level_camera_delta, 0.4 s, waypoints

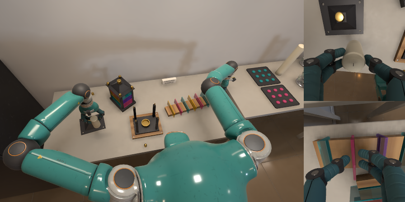R 496 900 760, 0 100 0, 18 0 -98, 14, tips 0 -17 146, 12 15 147, -12 15 147. L -288 787 453, -2 100 0, 97 2 24, 32, tips 0 25 145, 12 -24 147, -12 -24 146. Base. Camera 953, 2 80 59, 100 -3 0

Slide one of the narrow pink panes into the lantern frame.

R500500500500500500501t500500500i500500500m500500500 L655447525500503499485t500489497i500510497m500508498 B500500500
